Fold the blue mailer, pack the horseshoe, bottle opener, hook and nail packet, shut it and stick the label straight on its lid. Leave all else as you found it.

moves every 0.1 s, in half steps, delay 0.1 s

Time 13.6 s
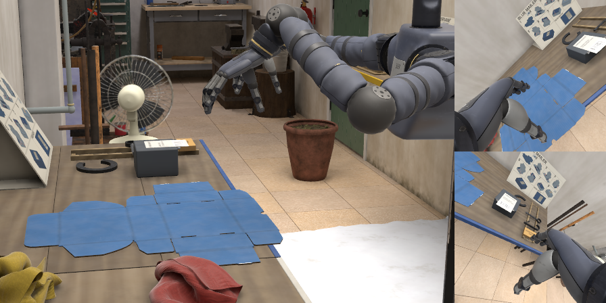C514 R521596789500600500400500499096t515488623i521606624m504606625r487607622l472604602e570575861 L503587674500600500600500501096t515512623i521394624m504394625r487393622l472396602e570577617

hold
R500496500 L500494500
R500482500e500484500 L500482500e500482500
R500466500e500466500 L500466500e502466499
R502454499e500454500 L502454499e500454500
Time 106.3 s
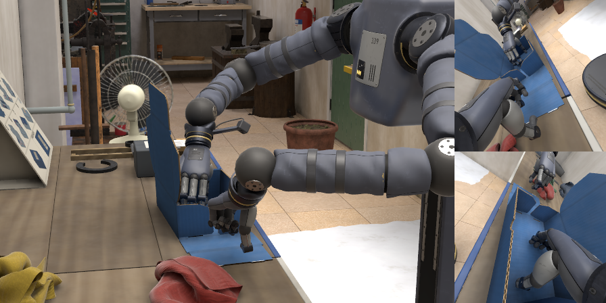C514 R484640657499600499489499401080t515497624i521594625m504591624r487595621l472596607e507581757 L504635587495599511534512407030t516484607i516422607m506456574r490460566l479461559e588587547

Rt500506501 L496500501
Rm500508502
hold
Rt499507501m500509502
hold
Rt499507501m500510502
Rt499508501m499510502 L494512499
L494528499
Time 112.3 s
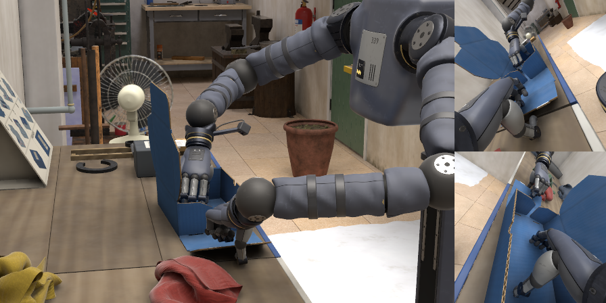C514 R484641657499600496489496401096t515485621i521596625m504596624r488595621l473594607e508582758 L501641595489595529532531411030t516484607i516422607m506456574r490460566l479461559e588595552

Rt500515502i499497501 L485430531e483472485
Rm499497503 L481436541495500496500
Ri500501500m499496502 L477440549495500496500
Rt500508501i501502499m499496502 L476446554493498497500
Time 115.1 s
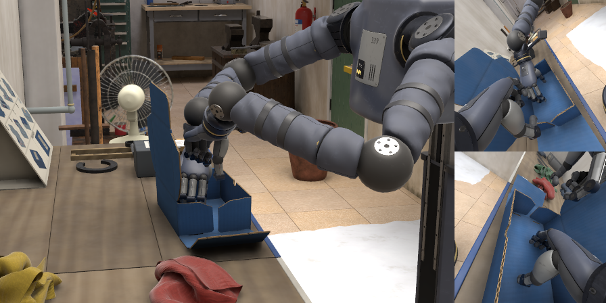C514 R484640656499600500489500401076t514503625i521594625m504594625r488595621l473594607e506581756 L492613625494599515536517408029t516483607i516422607m506456574r490460566l479461559e566588556

Rt502489498 L527472413507496503500
L532474417509488506500
Rt502488498 L541488416513480508500
Rt503488498 L547496412517474511500e622458461
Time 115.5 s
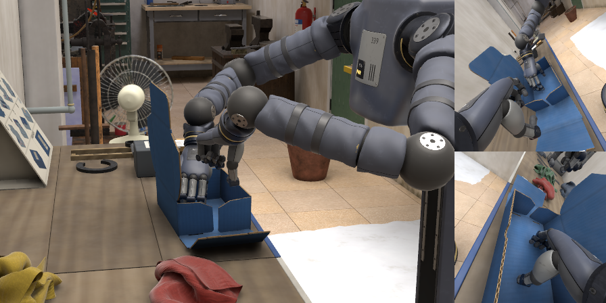C514 R484640656500600500490500401076t514503625i521594625m504593625r488595621l473594607e506581756 L498608605489597521539524411029t516483607i516422607m506456574r490460566l479461559e582584547

Rt503487498m500501501 L547500412517472511500
Rm500501502 L540502426515476509500
L529504445512482507500
Rt501496499 L512504471507490503500
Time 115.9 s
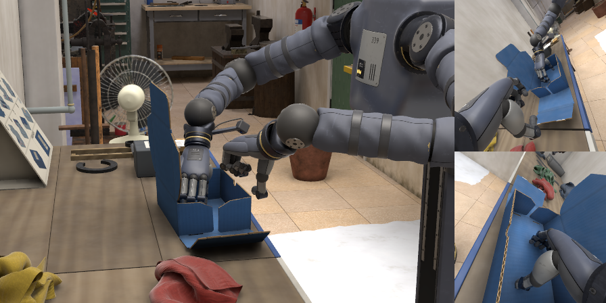C514 R484640657499600499489499401085t516494624i521594625m504595624r488595621l473594607e507581757 L508607587477593529552538423029t516483607i516422607m506456574r490460566l479461559e606574540

Rt501499499
Rt500502500
Rt500505500m500498502 L496502501
Rt500506501 L496504501
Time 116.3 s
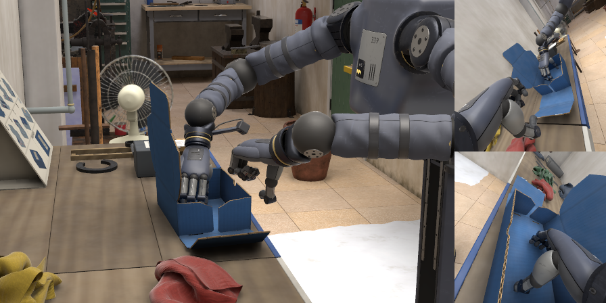C514 R484640657499600497489497401089t516491623i521594625m504596625r488595621l473594607e507582757 L510608584474591531555541427029t516483607i516422607m506456574r490460566l479461559e611571539

Rt500507501 L490514511495504496500
Rt500508501m500496502 L483528525488510493500
Rt500510501 L476540540483516489500
Rt499511501m501494503 L471550550478520485500
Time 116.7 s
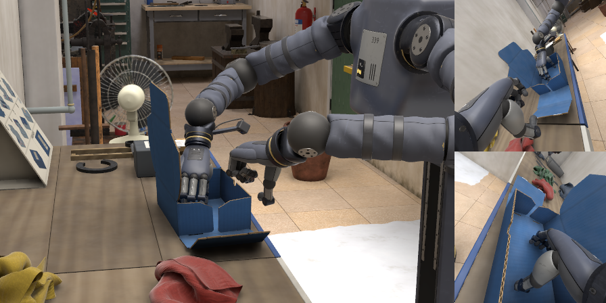C514 R484640657499600498489498401088t516493623i521594625m504597625r488595621l473594607e507581757 L509610586477593528553536424029t516483607i516422607m506456574r490460566l479461559e608574540

Rt499511501 L470554556477522484500
Rt499510501m500493502 L471556555478520485500
Rt499510501m500493502 L472556552480520487500
Rt499510501m500492502 L474554551480518487500
